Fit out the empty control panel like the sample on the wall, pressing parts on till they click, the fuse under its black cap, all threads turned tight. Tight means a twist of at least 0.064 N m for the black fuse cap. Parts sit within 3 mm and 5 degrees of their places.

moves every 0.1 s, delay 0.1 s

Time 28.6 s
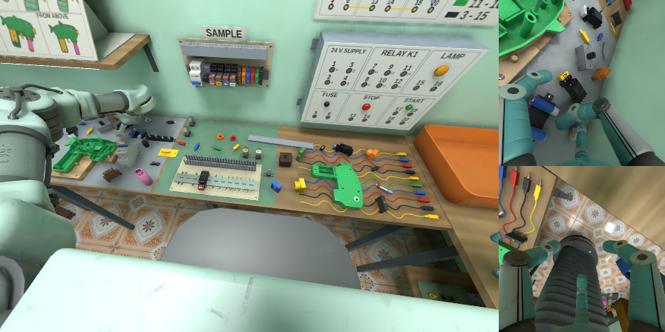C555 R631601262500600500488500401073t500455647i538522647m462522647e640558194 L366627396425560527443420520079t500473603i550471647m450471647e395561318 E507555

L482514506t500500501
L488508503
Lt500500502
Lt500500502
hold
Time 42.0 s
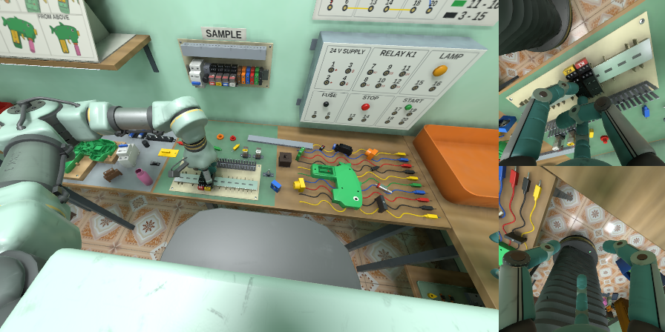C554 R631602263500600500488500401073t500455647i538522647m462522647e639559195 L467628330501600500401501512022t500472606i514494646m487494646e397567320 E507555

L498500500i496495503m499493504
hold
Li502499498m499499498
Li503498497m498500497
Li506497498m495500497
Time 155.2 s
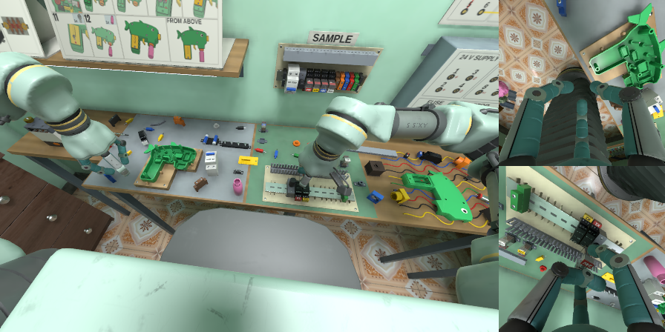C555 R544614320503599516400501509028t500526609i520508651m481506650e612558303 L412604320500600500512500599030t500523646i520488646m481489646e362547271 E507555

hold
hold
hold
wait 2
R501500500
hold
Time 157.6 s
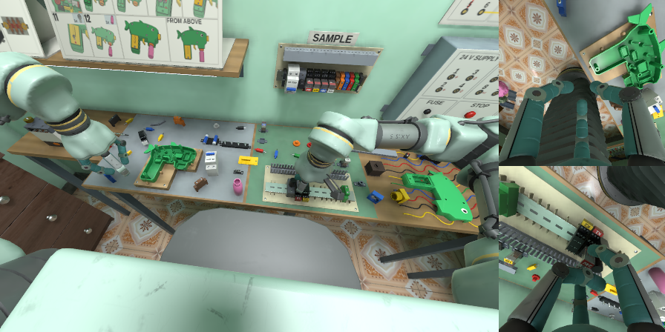C555 R544623320503599515400502508028t500526609i520508651m482506650e612564303 L412604320500600500512500599030t500523646i520488646m481489646e362547271 E507555

hold
hold
hold
R501502499500500500500
hold
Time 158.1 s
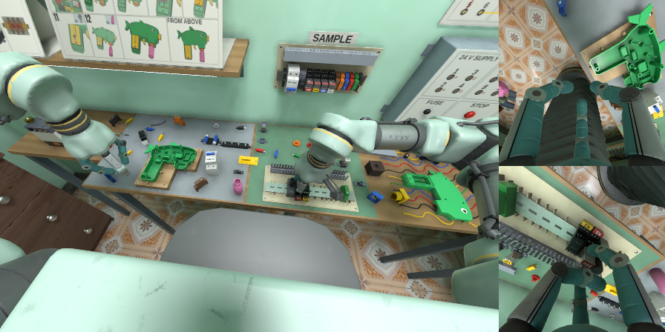C555 R544624320503599515400502508028t500526609i520507651m482506650e612565303 L412604320500600500512500599030t500523646i520488646m481489646e362547271 E507555

hold
R501501499
R501499499
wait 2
R501500500
R501500501
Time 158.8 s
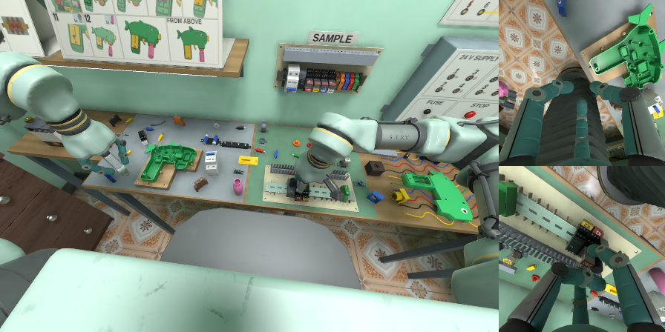C555 R544623320503599515400502507028t500526609i520507651m482506650e612565303 L412604320500600500512500599030t500523646i520488646m481489646e362547271 E507555

R501501501
R501502500
hold
R501500498
R501500498
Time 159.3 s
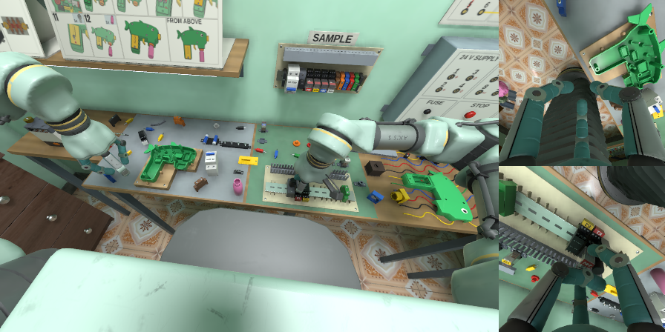C555 R544624321503599515400502507028t500526609i520507651m482506650e612565303 L412604320500600500512500599030t500523646i520488646m481489646e362547271 E507555

hold
hold
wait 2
R501502499
R501504499
R501507498
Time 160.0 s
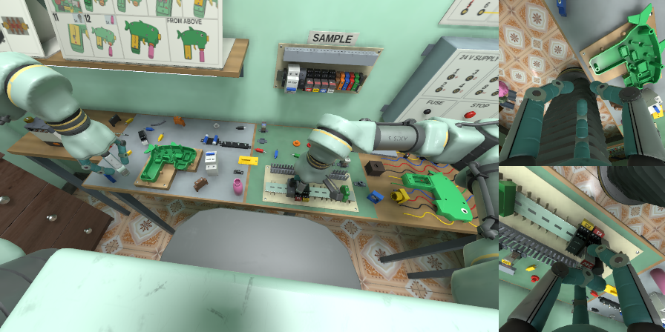C555 R544624321503599515400502507028t500526609i520507651m482506650e612565303 L412604320500600500512500599030t500523646i520488646m481489646e362547271 E507555

R501508498
R501510499
R501510500
R502512500
R502513499
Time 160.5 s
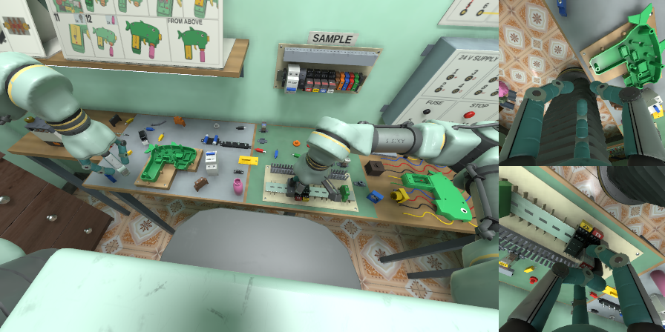C554 R544626321503599515400501507027t500526609i518505649m481505650e612567303 L413604321500600500512500599030t500523646i520488646m481489646e362547272 E507555

R502514500
R502499500500500500500
hold
hold
Ri484497494m517498494
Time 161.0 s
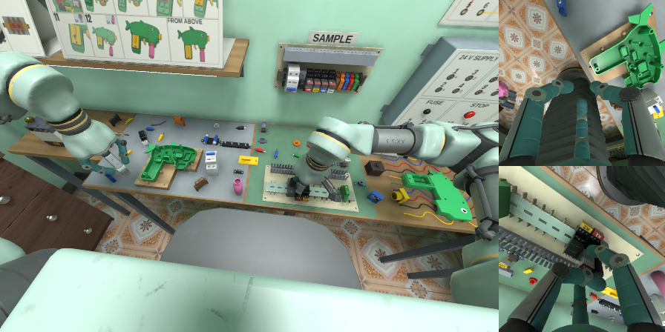C555 R544626320502599515400501507028t500526609i519506650m481506651e612567303 L412604320500600500512500599030t500523646i520488646m481489646e362547271 E507555

hold
hold
Ri505504500m495504500
Ri516509502m484509502
Ri519511504m482511503
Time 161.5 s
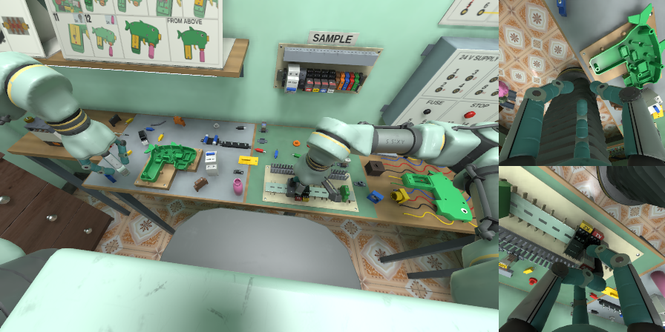C555 R544626320502599515400501507034t500526609i522509650m477508651e612567303 L412604320500600500512500599030t500523646i520488646m481489646e362547271 E507555

R501500499i520512503m482511502
Ri513509499m490509498
Ri507507497m493508497
Ri507507496m493508496
Ri508508496m492507496
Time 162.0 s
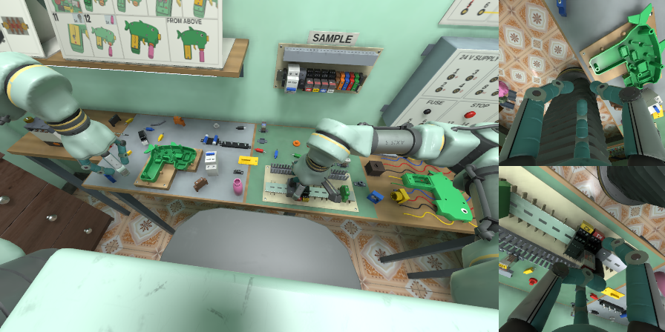C555 R544627320503599515400501507065t500526609i542522650m458523650e612567303 L412604320500600500512500599030t500523646i520488646m481489646e362547271 E507555

Ri508506497m492506497
Rm494504498
Ri503502499
hold
Rt500500497
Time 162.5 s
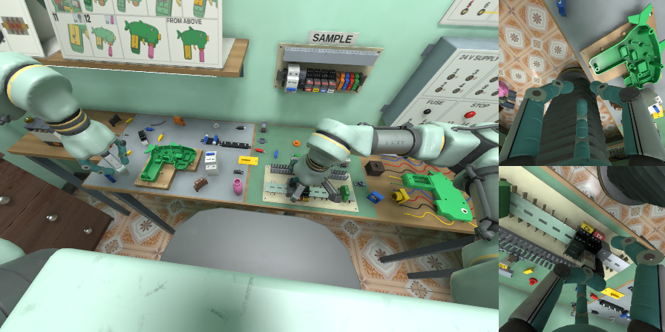C555 R544627320503599515400501507078t500526609i550529647m450528647e612567303 L412604320500600500512500599030t500523646i520488646m481489646e362547271 E507555

R501497499 L501497499
R501488499t500500497 L501489499
R503477499500499500500 L501479499
R515470496497493499500 L501472499
R531470492494484498500 L501473498
R546476487492475498500t500500501 L501481498
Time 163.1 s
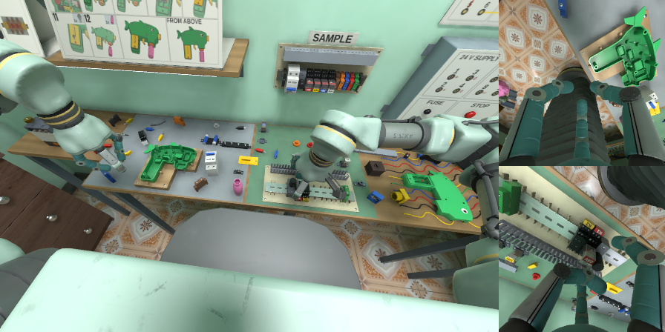C555 R546621320503599514400502505078t500526606i550529647m450529647e614563302 L412598320500600500512500599030t500523646i520488646m481489646e362546271 E507555

R555482484492469499500
R557486482492465499500
R556487481493462499500t500500502
R554488481495460499500
R553489480496459500500
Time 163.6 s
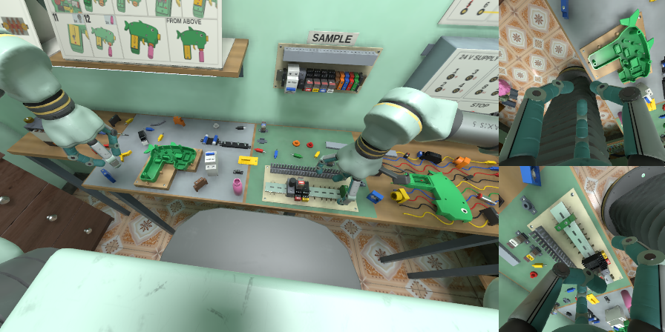C555 R570612313501600502412502453078t500526608i550529647m450529647e635551278 L412594320500600500512500599030t500523646i520488646m481489646e362545272 E507555

R553489478498460500500t500500498
R553489477498460500500t500500497
R553489476499462500500
R551489477500464500500
R547489479500470500500
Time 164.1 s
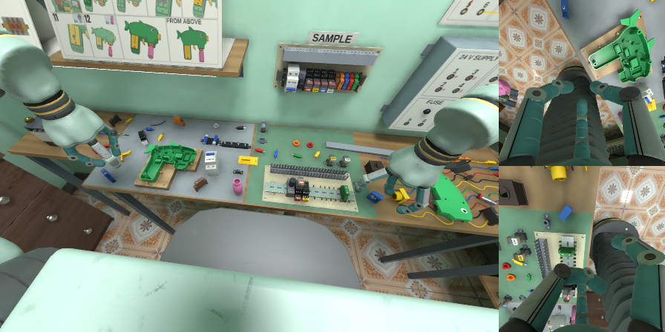C555 R594607303499600499455499411078t500526605i550529647m450529647e645549251 L412594320500600500512500599030t500523646i520488646m481489646e362545272 E507555

R541490481501475499500
R532492485500481499500
R523494489500486499500t500500501
R513496494500492499500
hold
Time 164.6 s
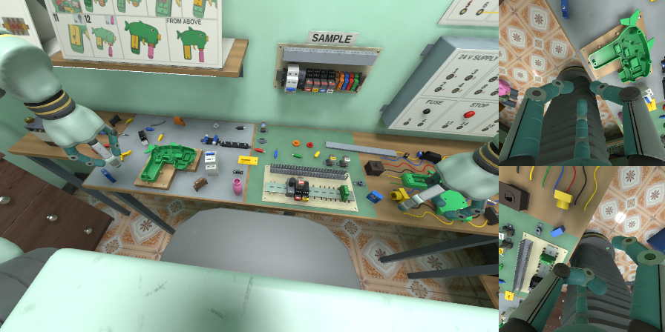C555 R610604297500600500486500401078t500526606i550529647m450529647e648551237 L412594320500600500512500599030t500523646i520488646m481489646e362545272 E507555

Rt500500502
hold
Rt500500501
Rt500500498
Rt500499497
L499499499
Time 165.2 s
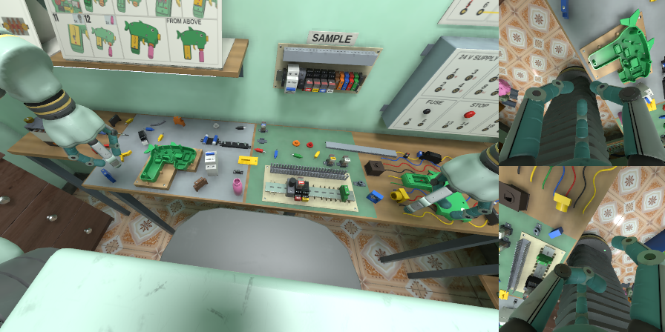C555 R611604296500600500488500401078t500526607i550529647m450529647e648551237 L412594320500600500512500599030t500523646i520488646m481489646e362545272 E507555

R499499499
hold
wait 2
Rt500501501
R500503499e500503501 L500504499e501503501
R500511499e500511501 L500512499e501511501
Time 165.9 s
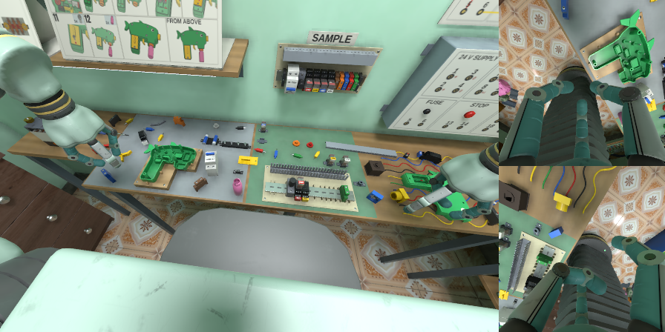C555 R610604296500600500488500401078t500526606i550529647m450529647e648551237 L412594320500600500512500599030t500523646i520488646m481489646e362545272 E507555

R500521499t500500502e500521501 L500521499e501521501
R500528499t500500502e500528501 L499527499e500528501
R500530499t500500501e500529501 L499530499e500529501
R500529499t500500498e500527501 L500529499e500527501
R499525499t500500497e500524501 L500525499e500525501
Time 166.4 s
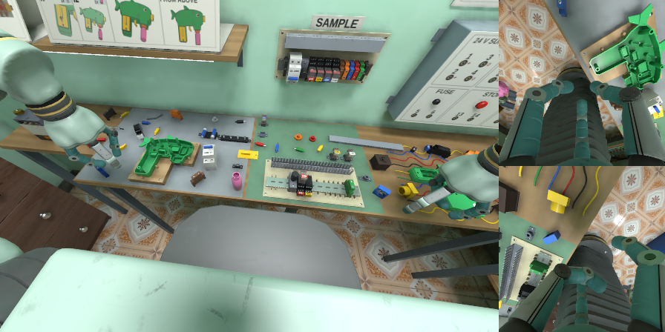C555 R610605296500600500488500401078t500526607i550529647m450529647e648550237 L412595320500600500512500599030t500523646i520488646m481489646e362544272 E507555

R500517499e500522501 L500517499e501521502
R500508499
R500501499
hold
Rt500500501
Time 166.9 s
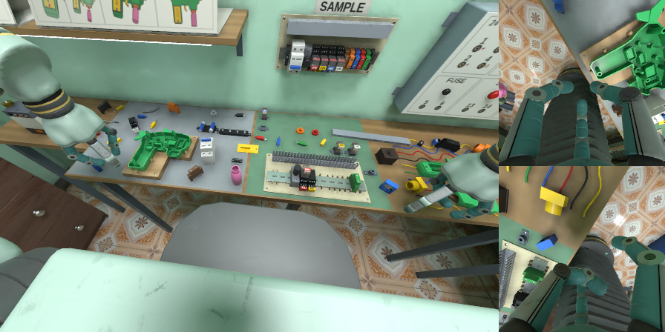C555 R610604296500600500487500401078t500526605i550529647m450529647e648551237 L412594320500600500512500599030t500523646i520488646m481489646e362545272 E507555

hold
hold
Rt500500502 L494500502500493500500
L488501506501485500500
Rt500500502 L479503512502473500500
L473505516502463499500
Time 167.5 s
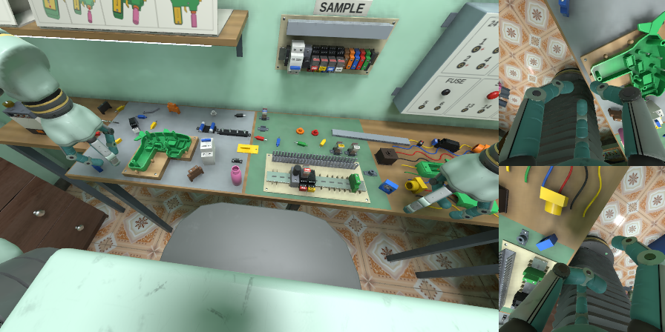C555 R610604296500600500488500401078t500526607i550529647m450529647e648551237 L408595323500600501496499600030t500523646i520488646m481489646e361546271 E507555

Rt500500498 L468505518502455499500
Rt500500497 L466504519503451499500
L467504518503449499500
L468504518503448498500
L470504517503447497500
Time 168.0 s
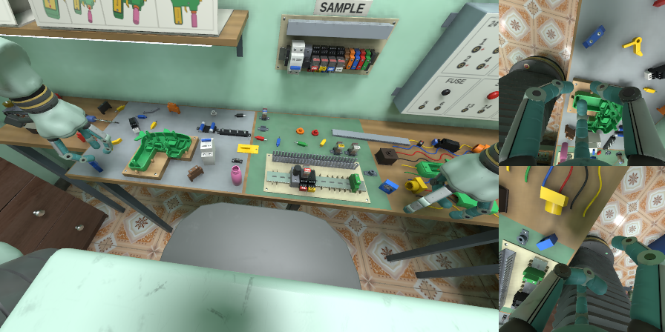C555 R610604296500600500488500401078t500526605i550529647m450529647e648551237 L394597331501600505429497570030t500523646i520488646m481489646e360550268 E507555

L470504517503446497500
Rt500500501 L471504517503446497500
L471504517502446496500
L471504516502447495500
Rt500500502 L471504516503447495500
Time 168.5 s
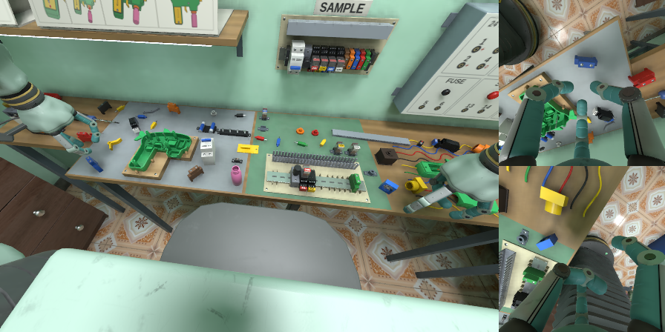C555 R610604296500600500488500401078t500526606i550529647m450529647e648551237 L381600340501600509400502494030t500523646i520488646m481489646e360551267 E507555

L471504517503447495500
Rt500500502 L470504517503447494500
Re499500502 L470505518502447493500e503494508
Rt500500498 L469506518502448493500
Rt500499497 L468507519502451494500
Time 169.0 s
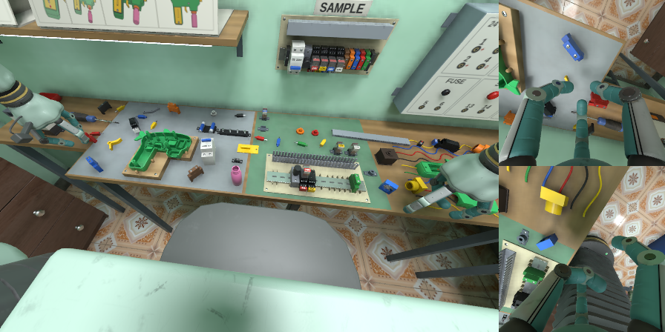C555 R610604296500600500488500401078t500526608i550529647m450529647e648551237 L367603348502599514438512423030t500523646i520488646m481489646e361550270 E507555

L469509518502456494500
L473509516502463495500
L478509513502471496500
L485509509502480498500
L491508505501488499500
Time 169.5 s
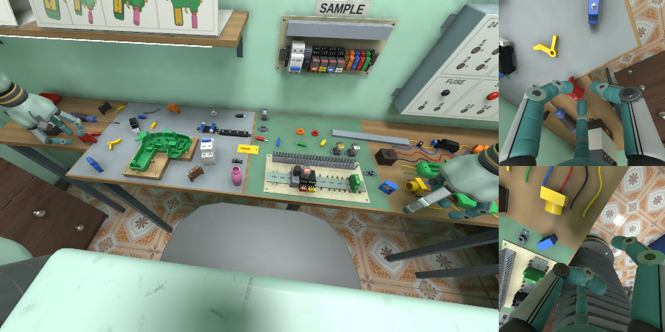C555 R610604296500600500488500401078t500525605i550529647m450529647e648551237 L355608355501599517488517402030t500523646i520488646m481489646e363550275 E507555

Rt500501501 L497505502
hold
hold
Rt500500502
hold
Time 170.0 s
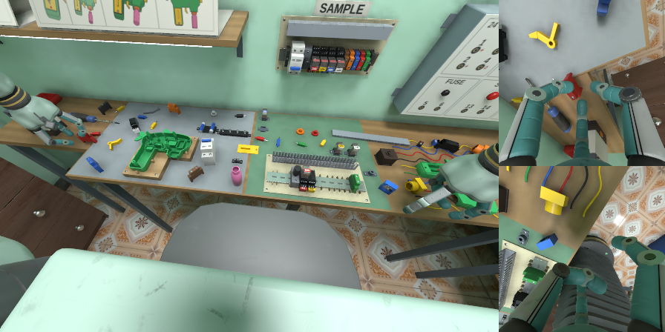C555 R610604296500600500488500401078t500526606i550529647m450529647e648551237 L354609356501599517493517402030t500523646i520488646m481489646e363550276 E507555

hold
Rt500500498
Rt500500497
hold
hold
L501498499
hold
Rt500500501
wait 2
Rt500500502 Li514492501m487492501
hold
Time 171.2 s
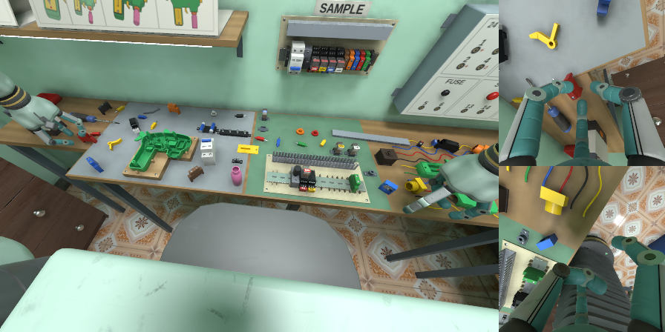C555 R610604296500600500488500401078t500526606i550529647m450529647e648551237 L354609356501599517493517402033t500523646i522487646m479488646e363550276 E507555

Rt500500502 Li514492500m487492500
Li511494499m489493499
Rt500500498
Rt500500497 Li504498500
hold
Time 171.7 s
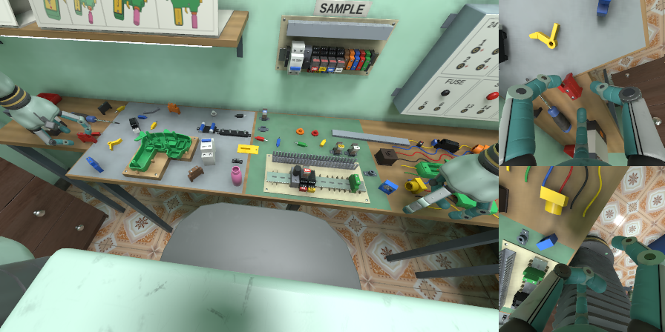C555 R610604296500600500488500401078t500526605i550529647m450529647e648551237 L354609356501599517493517402059t500523646i538477646m462478646e363550276 E507555

Lm499500500
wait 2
Lt500492500
Rt500500501 Lt500478494
Lt500472485
Rt500500502 Lt500470476
Lt500474476
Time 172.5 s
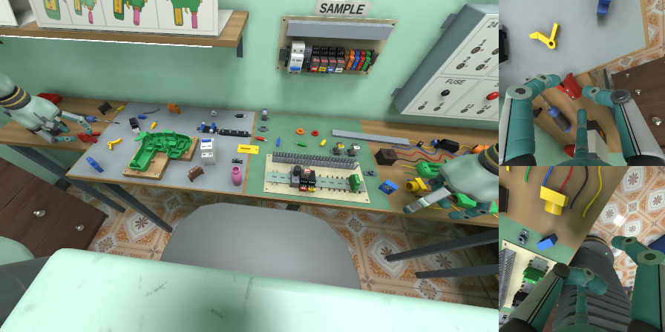C555 R610604296500600500488500401078t500526606i550529647m450529647e648551237 L354609356501599517493517402044t500499637i539477646m461478646e363550276 E507555

Rt500500502 Lt500480480
Rt500500501 Lt500486485
Rt500500498 Lt500493487
hold
Lt500500495
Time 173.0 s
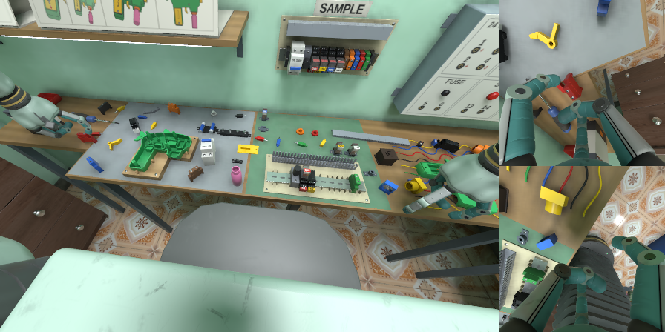C555 R610604296500600500488500401078t500526607i550529647m450529647e648551237 L354609356501599517493517402062t500473610i539477646m461478646e363550276 E507555

Lt500501496
hold
hold
L500509503501499499500t500500499
Rt500500501 L500519506
L500524507
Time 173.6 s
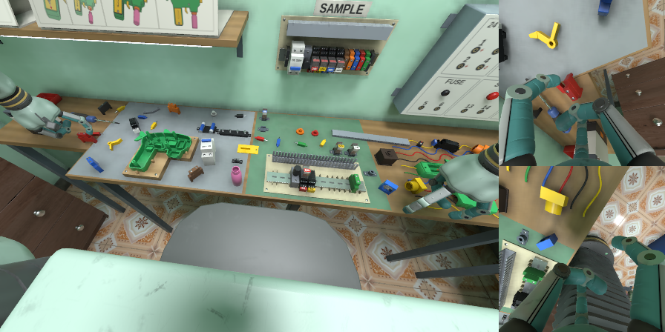C555 R610604296500600500488500401078t500526605i550529647m450529647e648551237 L354612357502598518494518402061t500473602i539477646m461478646e363551277 E507555

L500521505t500500501
Rt500500502 L501513502
Lt500500501
Rt500500501 Lt500500501
Rt500500498 Lt500500502
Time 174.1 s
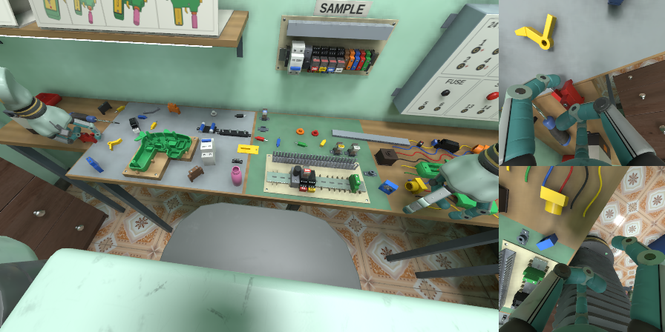C555 R610604296500600500488500401078t500526608i550529647m450529647e648551237 L355618359502598518494518402062t500473604i539477646m461478646e364552279 E507555

Rt500500497 L500498499t500500502
Li491506500m509505500
Li488507501m512507501
Li488507501m512507501
Li488507500m512507500
Li487507499m513507499
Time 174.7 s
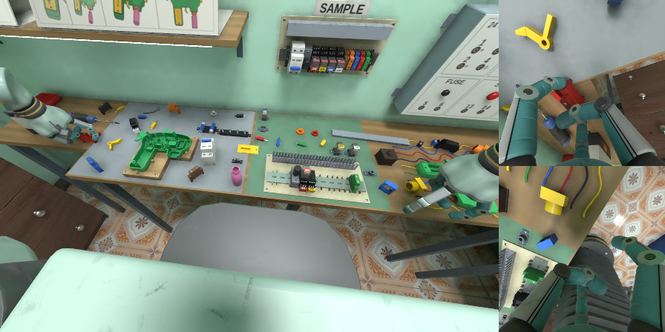C555 R610604296500600500488500401078t500526605i550529647m450529647e648551237 L354618359502598518494518402049t500473606i530483648m469483647e364552279 E507555

Rt500500501 Li485507498m515506499
Lm515504498
Rt500500502 Li485504497
Li485503497
Rt500500502
